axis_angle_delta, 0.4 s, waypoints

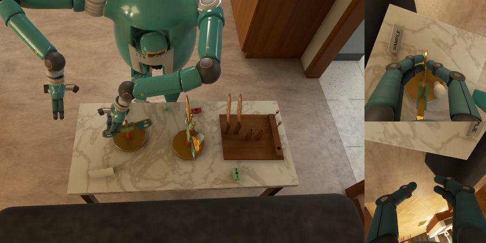R 429 -358 153, 41 -12 -91, 86 40 33, 35, tips 0 -26 145, 12 26 147, -12 25 147. L 471 -138 128, 24 -39 -89, -90 -43 -5, 4, tips 0 11 145, 12 -10 147, -12 -10 147. Base. Camera 1024 142 1193, -50 2 -86, -7 100 6

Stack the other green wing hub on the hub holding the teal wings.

right position: 0.0 0.0 0.0; gripper: 3.5; thumb: 0.0 0.0 0.0; index: 0.0 0.0 0.0; middle: 0.0 0.0 0.0
left position: 1.3 10.9 11.1; rotation: -0.04 0.02 1.00 16.3; gripper: 4.0; thumb: 0.0 1.8 0.0; index: 0.0 -1.8 0.0; middle: 0.0 -1.8 0.0
base: 0.0 0.0 0.0
